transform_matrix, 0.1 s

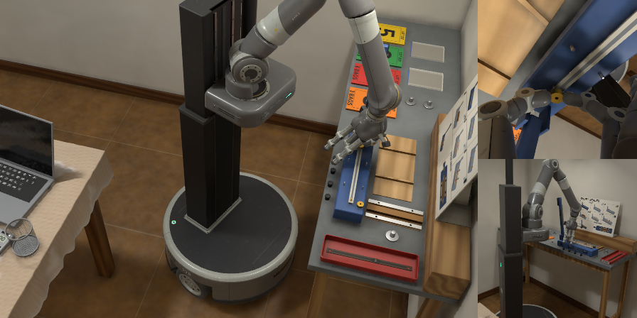R 434 159 71, -16 8 -98, -49 -87 1, 15, tips 0 -21 157, 30 115 164, 0 17 159, -30 116 164. Base. Camera 921 -1196 1495, -40 54 -74, 79 61 2
matrix: 0.858 -0.489 -0.156 0.434 -0.483 -0.872 0.082 0.159 -0.176 0.005 -0.984 0.071; gripper: 0.015; thumb: 0.000 -0.021 0.157; index: 0.030 0.115 0.164; middle: 0.000 0.017 0.159; ring: -0.030 0.116 0.164
base: 0.000 0.000 0.000

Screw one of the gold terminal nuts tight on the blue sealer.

matrix: 0.601 -0.791 -0.112 0.434 -0.780 -0.611 0.136 0.160 -0.176 0.006 -0.984 0.072; gripper: 0.000; thumb: 0.000 -0.012 0.153; index: 0.030 0.107 0.169; middle: 0.000 0.007 0.154; ring: -0.030 0.108 0.169
